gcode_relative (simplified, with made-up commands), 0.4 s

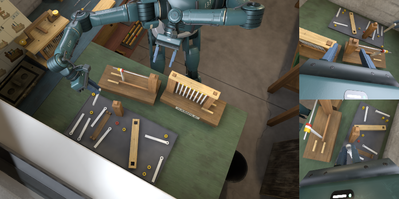R 385 -527 1066, 28 52 -81, 96 -13 25, 15. L 327 -203 1101, 63 -40 -66, -52 -85 2, 68. Base. Camera 825 -390 1907, -37 10 -92, 22 98 1

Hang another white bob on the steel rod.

T1 G91 G1 X-66.4 Y-30.6 Z-5.1 A13.1 B3.5 C-8.0 S0.2
